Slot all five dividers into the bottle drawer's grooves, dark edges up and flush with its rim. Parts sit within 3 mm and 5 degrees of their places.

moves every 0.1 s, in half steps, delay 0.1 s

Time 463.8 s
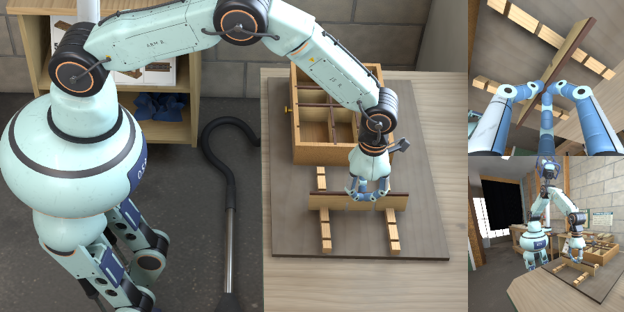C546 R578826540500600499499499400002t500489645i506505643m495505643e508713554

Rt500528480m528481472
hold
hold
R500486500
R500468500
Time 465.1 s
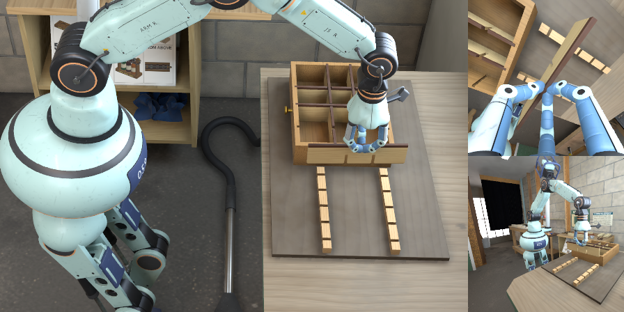C546 R576804561500600499499499400001t500490644i506505642m495506643e501699565

R490506617
R490508599
R493514569504500502500
R497516539
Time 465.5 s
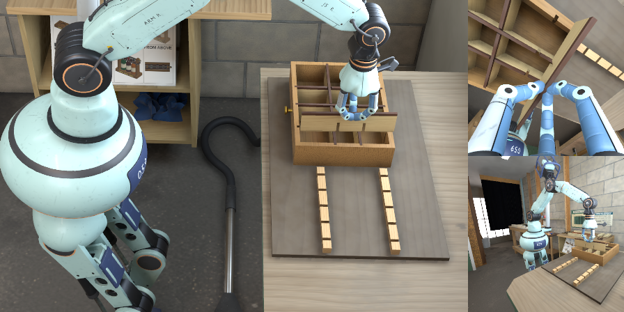C546 R574805586499600500499500400001t500490644i506505642m495506643e501699576

R500512518
hold
hold
hold
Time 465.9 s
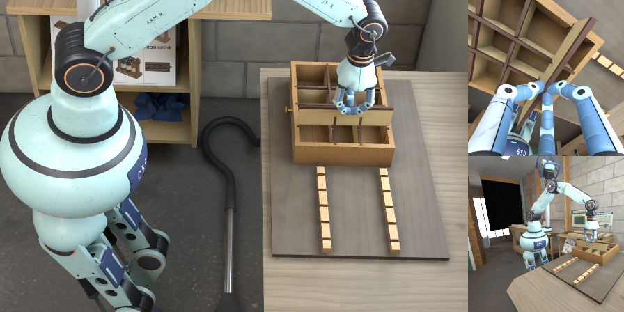C546 R574808592498600501499501400001t500490644i506505642m495506643e502701579

hold
hold
R500504500500502500500
R500508500498504499500
R500510500
